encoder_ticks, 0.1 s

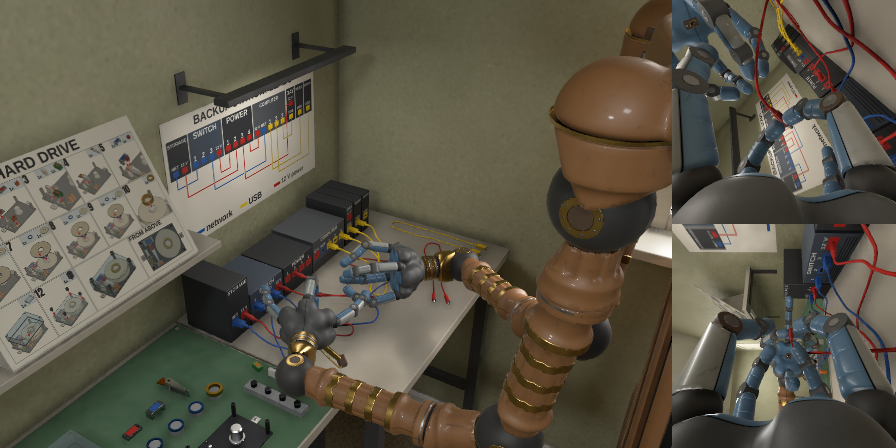R joints 87 -33 -49 104 67 -82 126, 634 -81 147, 75 67 0, -47 53 -71, 43, tips 0 -31 179, 31 0 179, 0 31 179, -31 0 179. L joints -10 3 12 86 89 -66 -92, 678 -1 132, 43 -90 -1, -1 1 -100, 3, tips 0 11 161, 116 0 176, 0 -11 161, -115 0 177. Torso joints 458. Base. Camera -13 1035 1011, 45 -74 -49, -85 -52 0
3042,1678,1496,3231,2816,1116,3486,43,0,-31,179,31,0,179,0,31,179,-31,0,179,1934,2078,2186,3024,3066,1292,1007,3,0,11,161,116,0,176,0,-11,161,-115,0,177,458,0,0,2048

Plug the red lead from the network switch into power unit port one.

3038,1678,1499,3216,2814,1123,3472,42,0,-31,179,31,0,178,-1,31,179,-31,0,179,1937,2092,2189,3006,3073,1289,1000,0,0,-1,151,116,0,176,0,9,145,-116,0,177,458,0,0,2048
